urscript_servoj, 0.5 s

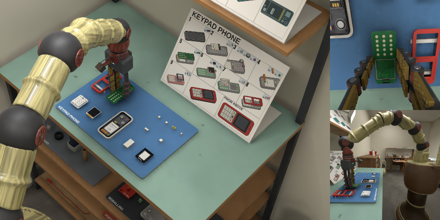R joints -26 48 19 59 0 53 25, 709 327 46, 0 0 -100, -2 100 0, 43. Torso joints 259. Camera -156 -689 1502, 48 44 -76, 70 -71 3
servoj([-0.4497, 0.8416, 0.3401, 1.0346, -0.0045, 0.9177, 0.4316])
rq_move(171)
set_torso([0.259])

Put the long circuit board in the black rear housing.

servoj([-0.4116, 0.5876, 0.4621, 1.3147, 0.0037, 0.7726, 0.3882])
rq_move(178)
